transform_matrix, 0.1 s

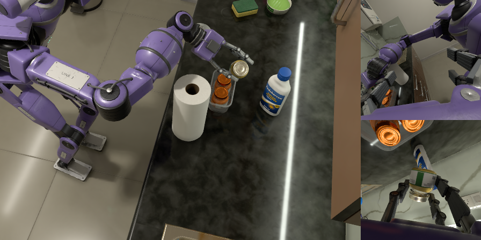R 765 81 208, 87 1 -49, 28 82 50, 59. L 317 207 333, 9 -96 -26, -98 -3 -21, 128. Camera 825 -769 1242, -14 49 -86, 94 35 4
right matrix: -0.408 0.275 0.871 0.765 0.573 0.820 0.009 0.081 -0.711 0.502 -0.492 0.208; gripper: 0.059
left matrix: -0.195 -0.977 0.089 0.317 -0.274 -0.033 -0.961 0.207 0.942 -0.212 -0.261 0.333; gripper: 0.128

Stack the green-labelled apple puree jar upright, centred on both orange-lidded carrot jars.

right matrix: -0.391 0.194 0.900 0.749 0.443 0.897 -0.001 0.090 -0.807 0.398 -0.436 0.193; gripper: 0.047
left matrix: -0.195 -0.977 0.090 0.317 -0.274 -0.033 -0.961 0.207 0.942 -0.212 -0.261 0.333
